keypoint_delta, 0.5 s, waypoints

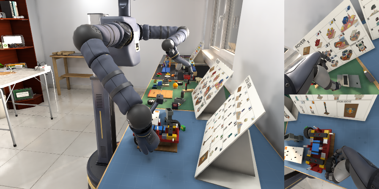R 0 407 649, -38 50 78, 69 71 -12, 32, tips 13 15 124, 15 78 125, 6 45 63, -10 43 56, -22 42 51. L 254 298 1151, 0 100 0, -100 0 9, 53, tips 15 0 124, 15 -93 125, 6 -44 74, -10 -40 66, -22 -39 59. Base. Camera 1216, 0 33 94, 100 0 0

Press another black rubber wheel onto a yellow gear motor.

R500502505512508501491486505t505535491i505466490m500500500r500500500l500500500 L500500502501499498501499498t500500500i500500501m500500500r500500500l500500500 B500500500
